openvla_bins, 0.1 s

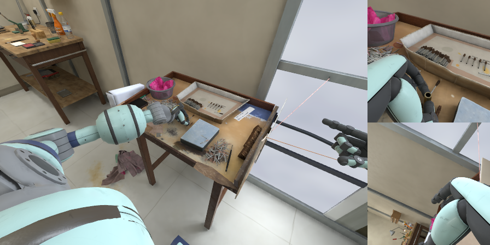R 309 34 339, -92 -36 16, 36 -59 72, 72, tips 15 -12 123, 15 105 124, 6 44 75, -10 40 66. L 23 -7 776, 63 52 58, 15 65 -74, 1, tips 18 -34 106, 19 -56 108, 6 -44 69, -10 -41 61. Camera 520, -1 -74 -67

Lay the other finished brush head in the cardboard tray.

128 128 128 128 128 128 190 128 128 128 128 128 128 128 128 128 128 128 128 128 128 128 128 128 128 0 128 128 128 128 128 128 128 128 127 128 128 128
